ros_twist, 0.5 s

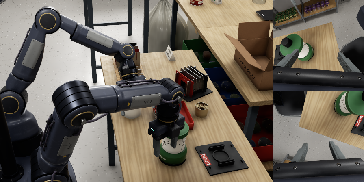R 417 -312 1063, 0 0 -100, 100 8 0, 60. L 466 -59 1038, -13 -67 -73, -81 49 -31, 110. Base. Camera -139 -1037 1920, 43 70 -57, 86 -52 1

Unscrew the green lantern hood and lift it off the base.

right_twist: {linear: {x: 0.154, y: 0.152, z: -0.001}, angular: {x: -0.01, y: 0.00, z: -1.77}}
right_gripper: {position: 0.060}
left_twist: {linear: {x: 0.086, y: -0.030, z: -0.098}, angular: {x: -0.62, y: 0.44, z: 0.84}}
left_gripper: {position: 0.110}
cmd_vel: {linear: {x: 0.000, y: 0.000}, angular: {z: 0.000}}
